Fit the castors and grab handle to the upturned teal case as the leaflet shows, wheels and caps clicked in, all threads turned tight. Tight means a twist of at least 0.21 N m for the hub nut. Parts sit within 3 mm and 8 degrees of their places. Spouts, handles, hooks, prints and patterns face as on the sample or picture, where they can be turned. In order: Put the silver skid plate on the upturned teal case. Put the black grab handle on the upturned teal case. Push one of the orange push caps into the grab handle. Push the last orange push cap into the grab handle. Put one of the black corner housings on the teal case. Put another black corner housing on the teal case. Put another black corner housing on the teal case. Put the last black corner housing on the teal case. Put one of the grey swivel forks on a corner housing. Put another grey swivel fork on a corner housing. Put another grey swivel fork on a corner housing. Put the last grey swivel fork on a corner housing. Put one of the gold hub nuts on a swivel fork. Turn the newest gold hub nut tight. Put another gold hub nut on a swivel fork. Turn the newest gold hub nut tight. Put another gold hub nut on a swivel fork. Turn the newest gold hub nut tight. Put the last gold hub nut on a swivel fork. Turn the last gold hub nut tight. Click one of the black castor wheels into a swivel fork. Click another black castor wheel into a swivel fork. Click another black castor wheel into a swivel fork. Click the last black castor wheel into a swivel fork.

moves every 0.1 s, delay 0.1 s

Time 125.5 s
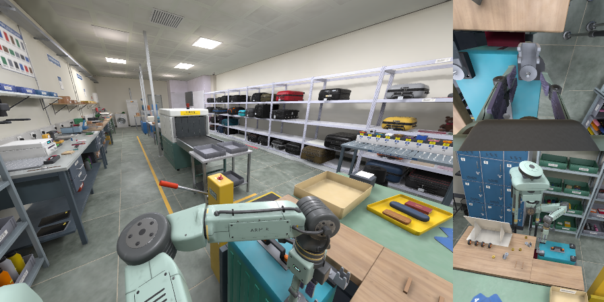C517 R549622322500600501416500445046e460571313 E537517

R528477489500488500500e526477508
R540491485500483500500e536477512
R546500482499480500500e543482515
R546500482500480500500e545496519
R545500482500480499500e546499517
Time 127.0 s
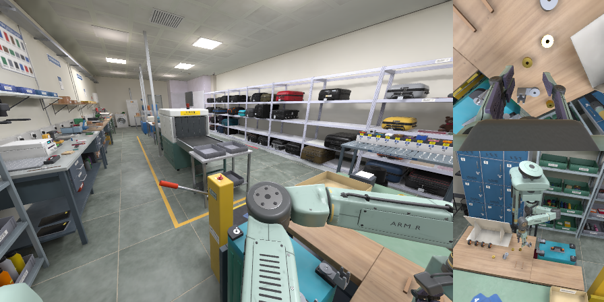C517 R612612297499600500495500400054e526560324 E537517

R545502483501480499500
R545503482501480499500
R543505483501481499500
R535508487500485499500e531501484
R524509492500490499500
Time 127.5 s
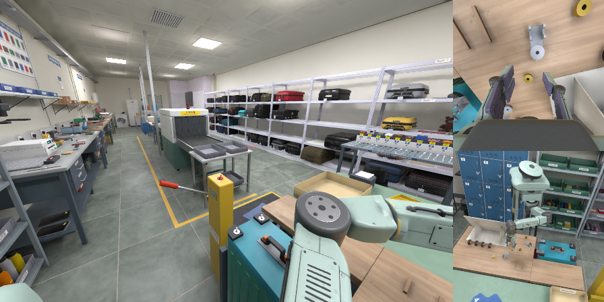C517 R635614287499600500531501405054e550562315 E537517

R512506496500494499500
R506503498
hold
hold
hold
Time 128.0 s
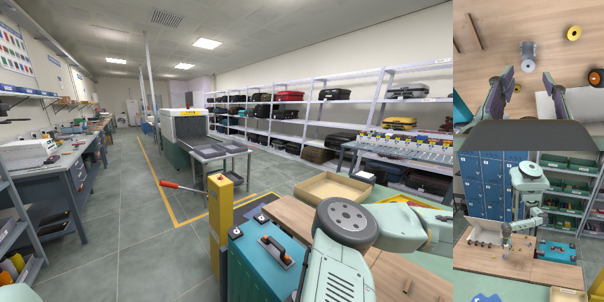C517 R642616285500600500541500409054e556562312 E537517

hold
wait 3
R500511500
R500521501
R500528501
R501527501e499510504
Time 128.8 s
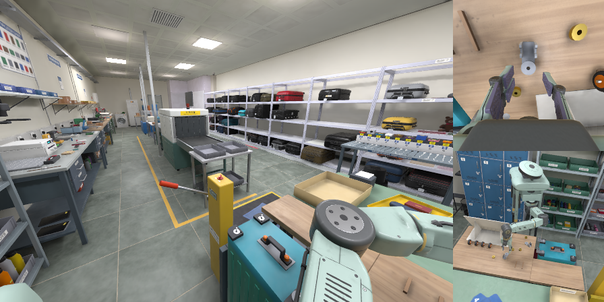C517 R642621285500600500541500409054e556564313 E537517

R500523500
R500518500500500500468
R500511500
R500505500
R500501500
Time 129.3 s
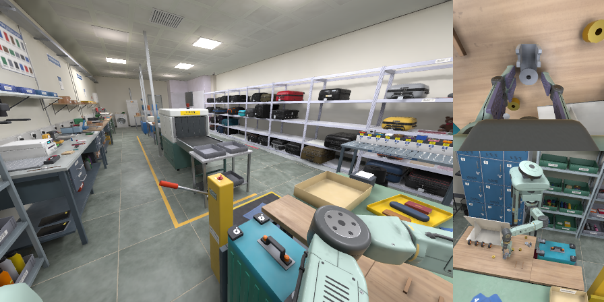C517 R642631285500600500541500409046e557569314 E537517

hold
hold
hold
hold
R498487502500499500500
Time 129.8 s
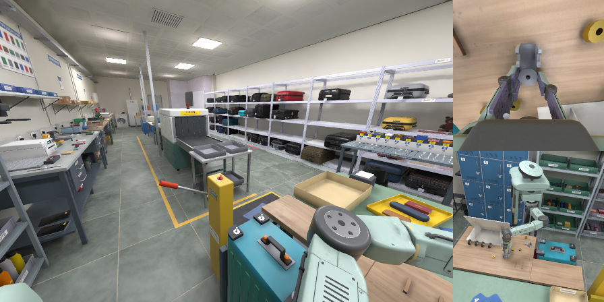C517 R642631285500600500541500409033e557569314 E537517

R495473506500498500500
R487463515500494499500e483480503
R478464525500489500500e474479507
R470470535500485500500e465481511
R467479539500484501500e462487512
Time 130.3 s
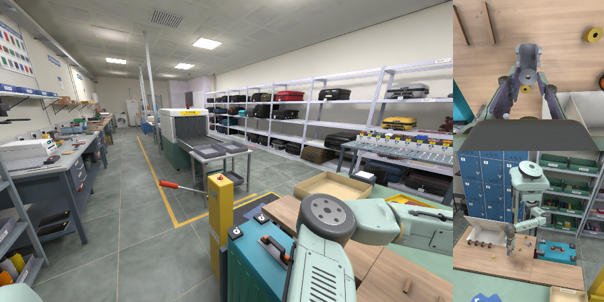C517 R635617293500600500551500414033e550563316 E537517

R465488541500483501500
R464492542500482500500e461508516
R463497543500482500500e461511515
R463499543500482501500e462504510
R463500543500482501500e463499506
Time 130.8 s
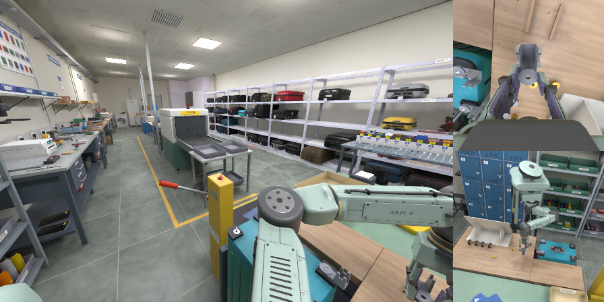C517 R617612314501600500575500434033e529562323 E537517

R462499543500482500500e462500505
R463500543500482500500e464500503
R463500543500481501500e467499501
R463500543501481501500e469500500
R462500544501482500500e471500499
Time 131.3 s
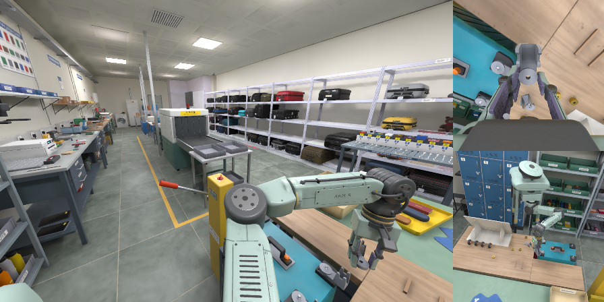C517 R598612337500600500592500462033e511562326 E537517

R462500544500482500500e473500498
R463500543500482500500e476502498
R463499543500482500500e480501498
R463500544501482500500e482502498
R462499544501481500500e485501498
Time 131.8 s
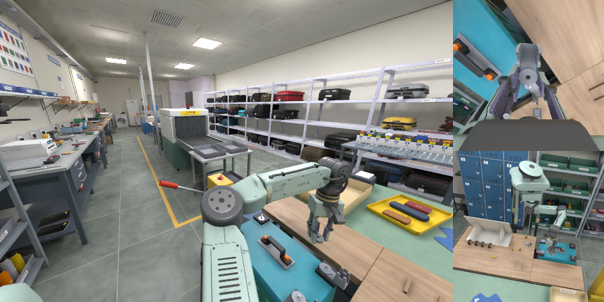C517 R579612359500600499600500493033e497563325 E537517

R462500543501481501500e488501498
R463500542500482501500e491501498
R463501543500482500500e495502500
R463502543501482500500e497504501
R463504543501482500500e500506502
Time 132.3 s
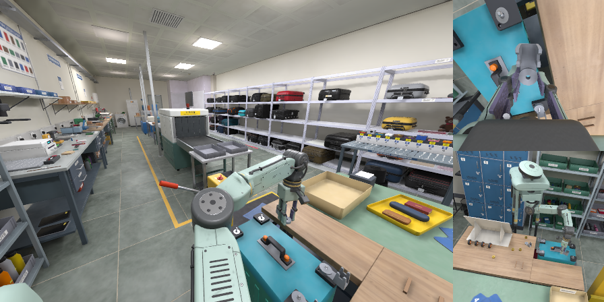C517 R560612382500600499597500526033e491564325 E537517

R463507543501482500500e504508504
R466510540501483500500e506509504
R474514531501487501500
R485516518501492501500
R494512508
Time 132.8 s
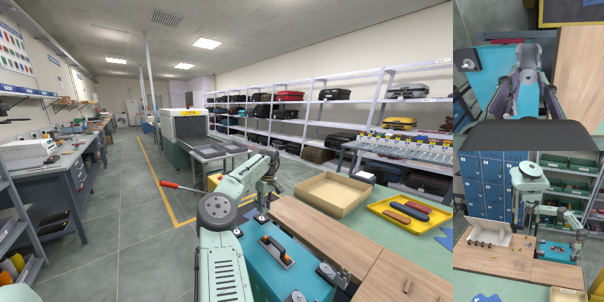C517 R544617401500600500586500551033e494568326 E537517

R497505504
R500501501500500500500
hold
hold
hold
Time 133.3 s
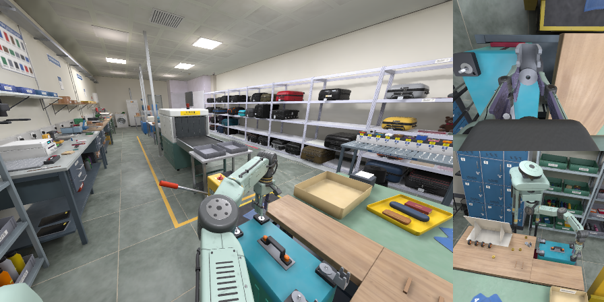C517 R543619402500600500585500553033e494570327 E537517

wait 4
R500504500500499500500
R500508500
R500510500501499498500
R500508500502499497500
R499507499502500497500
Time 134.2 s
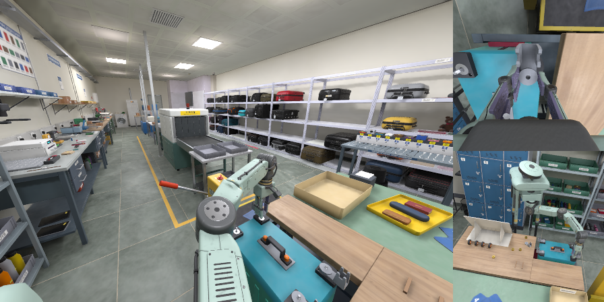C517 R543622402500600500584499554033e493571327 E537517

R499506499502500497500
R498507499
R499506500
R500506501498500502500
R501505501497500505500
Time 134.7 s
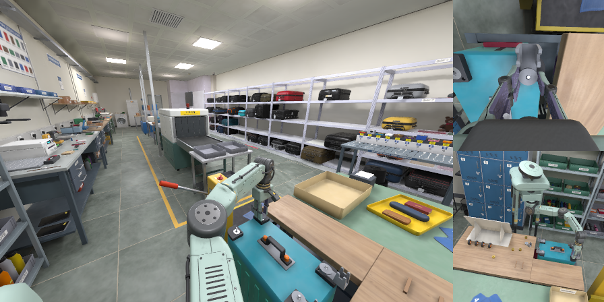C517 R542626402505600503584495554033e488573326 E537517

R501505501
R501505500499500502500
R500503500
hold
hold
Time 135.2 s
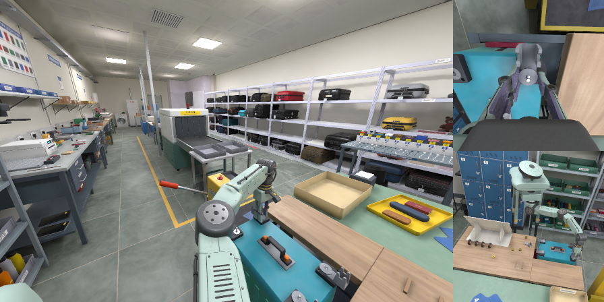C517 R543628402500600500584500555033e492574328 E537517

hold
hold
R501500500
hold
R501500500
hold
hold
hold
R501499500500500500512
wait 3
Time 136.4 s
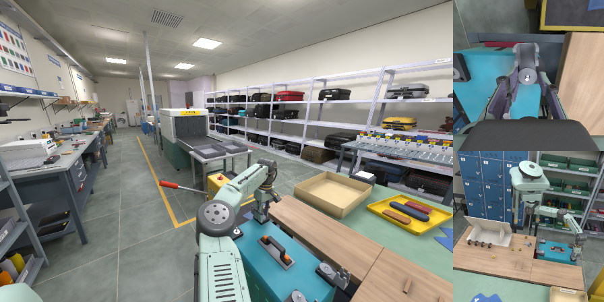C517 R543628402500600500584500555041e493574328 E537517

hold
hold
R501488498e501491498
R502475494500501500509e500484496
R507466483500503500500e493479492
R511467470500506500500
